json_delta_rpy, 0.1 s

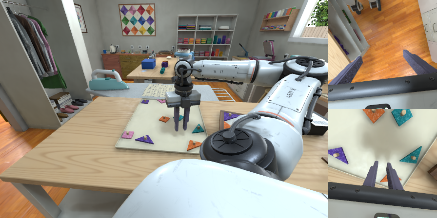R 208 -539 58, 0 0 -100, -85 -53 0, 26. L 492 182 363, 0 0 -100, 0 100 0, 128. Base. Head -68 30. Camera 104 -84 418, 32 -80 -50, -93 -37 0

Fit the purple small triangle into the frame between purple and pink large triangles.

{"right": {"position": {"x": 23.0, "y": 14.3, "z": -1.3}, "rotation": {"roll": 0.0, "pitch": -0.1, "yaw": 3.4}}}
